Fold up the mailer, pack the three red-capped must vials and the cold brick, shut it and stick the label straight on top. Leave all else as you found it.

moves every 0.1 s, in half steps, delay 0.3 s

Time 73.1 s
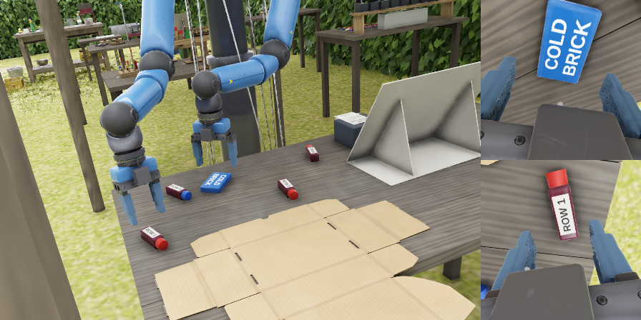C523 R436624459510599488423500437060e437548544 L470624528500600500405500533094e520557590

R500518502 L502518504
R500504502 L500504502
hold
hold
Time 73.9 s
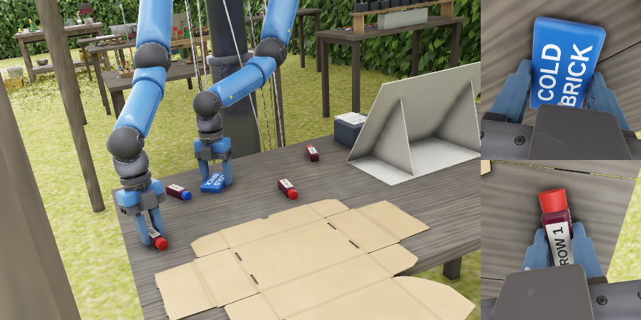C523 R437633458510599488423500437026e437544538 L470633527500600500406500535060e518555588

R513470509500496500500 L513468505
R524440519500492500500 L525436511
R537434532500488502500 L538428516500498500500
R562452555500482502500 L568440525
R585474574500474500500 L593454534500496498500
R594490579500472500500 L606466540
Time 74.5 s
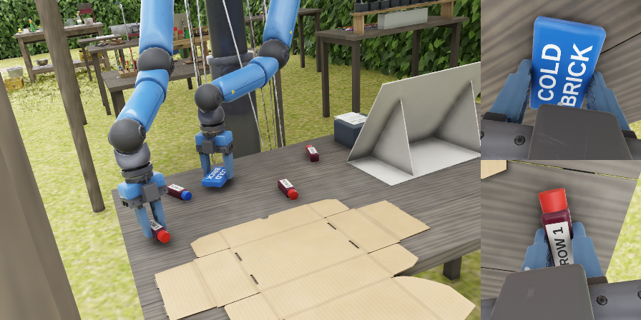C523 R440625460511599488425500434026e439551547 L473625528499600500406499535060e523559593

R594496579500470500500 L610472542500496500500
R592498580502470498500 L608476542500496500500
R592498580502470498500 L608480542500496498500
R592498578500472500500 L608484544500496498500
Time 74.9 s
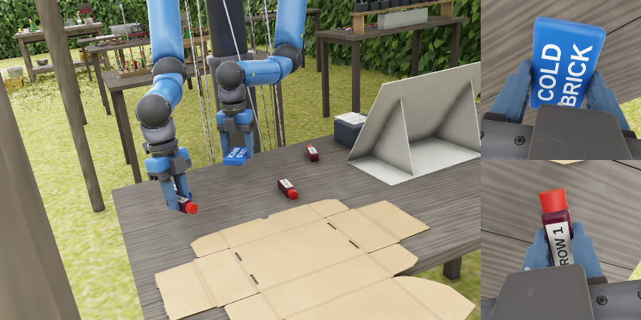C523 R458620475512599490439499421026e445560563 L493615535499600500405500532060e536565606

R592498580500472500500 L607490548500496498500
R592496580500470498500 L607496552502496498500
R592496578502470498500 L609498552502496498500
R592498578502472500500 L609498552500496498500
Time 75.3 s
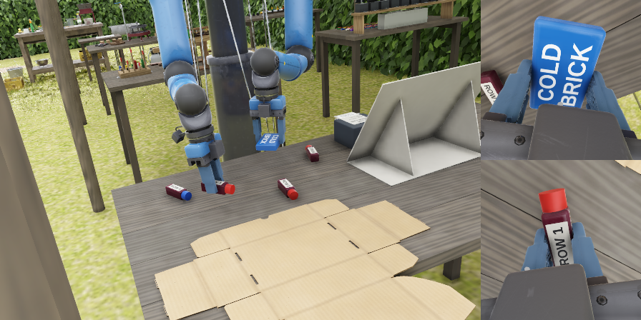C523 R478619493513599493458499409026e449564575 L517611545499600499404499529060e545567621

R592498578500472500500 L607500552500496498500
R592498578500470498500 L607502552500496498500
R590498578502470498500 L607500552500496498500
R590496578502472498500 L607500554500496498500
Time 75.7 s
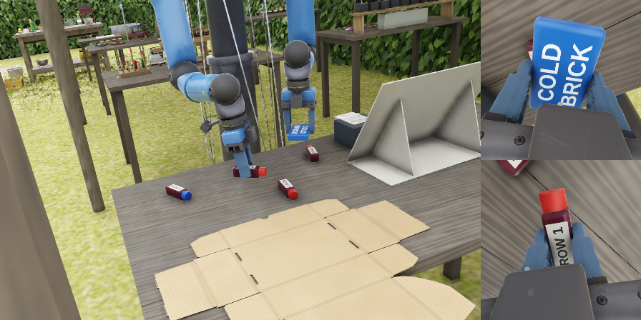C523 R499619510514599496479500402026e452565583 L540610556499600500404499526060e547567636

R592496576500472498500 L607500554500496498500
R592496576500472500500 L607500552500496498500
R579496569500474500500 L607500552500496498500
R544498539 L607500552
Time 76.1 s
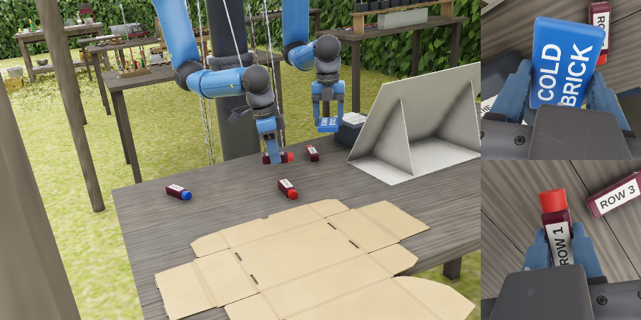C523 R518618527515599500501500400026e455565586 L563611567499600500403499523060e539565643

R515500510502496498500 L609500552502496498500
L607500552
L605502552502496498500
L607504556500496498500
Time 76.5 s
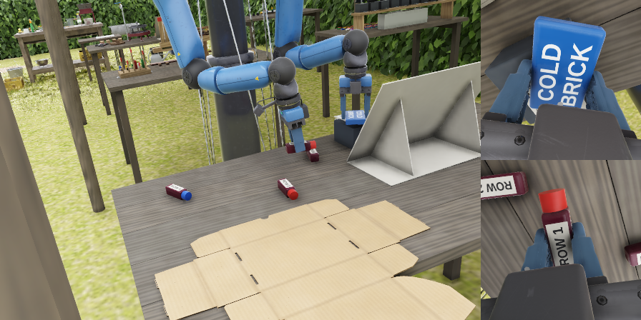C523 R532618539515599502515500401026e460565586 L586611578499600499402499521060e534566636

L602514559500496498500
L587534566502496498500
L566542563502496498500
L534526538
